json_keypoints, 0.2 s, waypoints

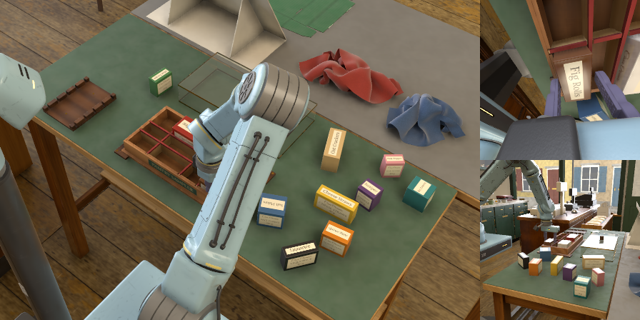R 423 220 68, -1 0 -100, 100 -1 -1, 49. Base. Camera -264 -338 1219, 53 37 -76, 60 -80 3
{"arm": {"points": [423.7, 220.4, 188.1, 388.4, 220.7, 68.3, 457.3, 219.7, 67.9]}, "base": [0.0, 0.0, 0.000]}

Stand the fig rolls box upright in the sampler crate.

{"arm": {"points": [429.2, 212.1, 208.1, 394.4, 212.8, 88.2, 463.3, 211.6, 88.0]}, "base": [0.0, 0.2, 0.000]}
